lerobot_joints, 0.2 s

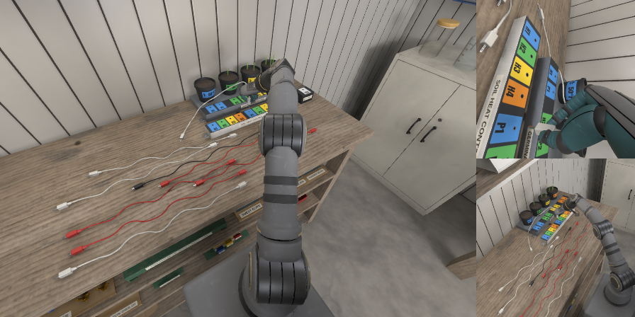R joints 32 45 -9 56 52 57 -118, 613 -287 96, 41 -34 -85, 65 76 1, 2, tips 14 29 104, 13 48 106, 5 38 52. Torso joints 481. Base. Head -30 49. Camera 8 118 571, 57 -33 -75, -51 -86 0
{"j1.pos": 32.4, "j2.pos": 44.8, "j3.pos": -8.5, "j4.pos": 55.9, "j5.pos": 52.0, "j6.pos": 56.8, "j7.pos": -118.4, "grip.pos": 2, "thumb_x.pos": 14.1, "thumb_y.pos": 28.8, "thumb_z.pos": 104.4, "index_x.pos": 13.3, "index_y.pos": 47.7, "index_z.pos": 105.7, "middle_x.pos": 5.2, "middle_y.pos": 38.2, "middle_z.pos": 52.1, "t1.pos": 480.9, "forward.pos": 0.0, "left.pos": 0.0, "turn_left.pos": 0.0, "pan.pos": -30.5, "tilt.pos": 48.7}

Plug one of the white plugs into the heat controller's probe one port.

{"j1.pos": 32.9, "j2.pos": 45.5, "j3.pos": -7.5, "j4.pos": 58.1, "j5.pos": 53.0, "j6.pos": 54.2, "j7.pos": -121.7, "grip.pos": 0, "thumb_x.pos": 15.2, "thumb_y.pos": 39.3, "thumb_z.pos": 100.9, "index_x.pos": 15.2, "index_y.pos": 35.7, "index_z.pos": 101.2, "middle_x.pos": 5.2, "middle_y.pos": 38.2, "middle_z.pos": 52.0, "t1.pos": 480.9, "forward.pos": -0.1, "left.pos": -0.1, "turn_left.pos": 0.0, "pan.pos": -30.4, "tilt.pos": 48.7}
